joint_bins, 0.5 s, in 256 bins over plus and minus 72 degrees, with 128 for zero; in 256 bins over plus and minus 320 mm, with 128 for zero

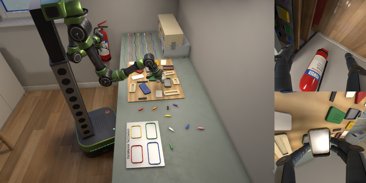R joints 26 9 112 -2 -94 -102, 562 -366 969, 48 44 -76, -4 88 48, 49, tips 0 -33 145, 12 33 146, -12 33 147. L joints 33 -23 128 -28 -111 -35, 281 427 865, 33 34 -88, -94 6 -33, 126, tips 0 75 145, 12 -74 147, -12 -74 147. Torso joints 651. Base. Camera 21 -1331 1813, 25 70 -67, 92 -38 -6

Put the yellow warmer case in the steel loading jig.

147 128 124 141 116 214 69 128 128 128 128 128 128 128 128 128 128 128 128 128 128 128 255 128 128 128 128 128 128 128 128 128 128 128 128 128
